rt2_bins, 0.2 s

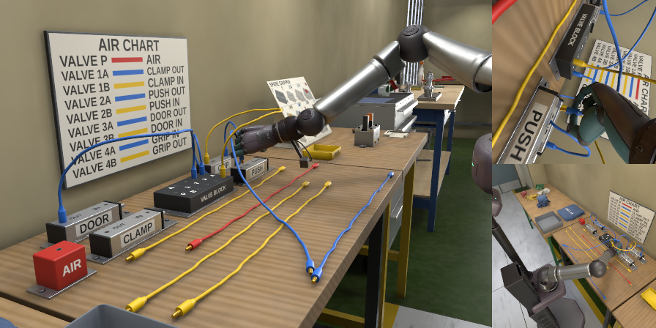R 773 -17 86, 82 -39 -42, 43 90 0, 3, tips 17 34 106, 20 58 109, 6 45 62, -10 43 55, -22 42 50. Base. Camera 167 1091 366, 45 -86 -24, -89 -46 -2

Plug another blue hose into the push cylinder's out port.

0 129 129 125 141 123 128 255 128 128 128 128 128 128 128 128 128 128 128 128 128 128 128 128 128 128
